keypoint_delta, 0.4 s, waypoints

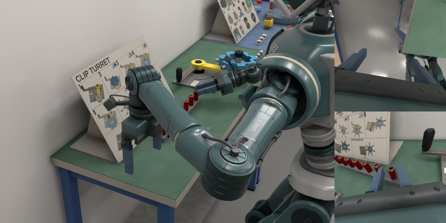R 131 735 1448, -95 32 -4, -5 -1 100, 31. L -53 618 853, -1 100 1, 53 0 85, 110. Base. Camera 798, 0 50 87, 100 -1 0

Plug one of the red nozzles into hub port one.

R489517500501499504501499495 L500500500 B500500500
